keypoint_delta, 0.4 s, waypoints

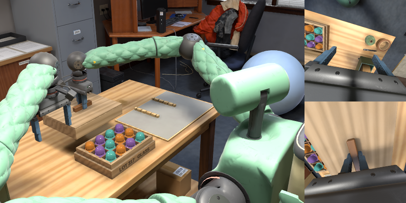R -325 698 1418, 0 100 1, -79 -1 61, 20. L -321 558 965, 0 100 0, -58 0 -81, 110. Base. Camera 883, -1 43 90, 100 2 0

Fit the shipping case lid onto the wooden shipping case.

R631505399486499511517499487 L500500500499500500499500500 B500500500
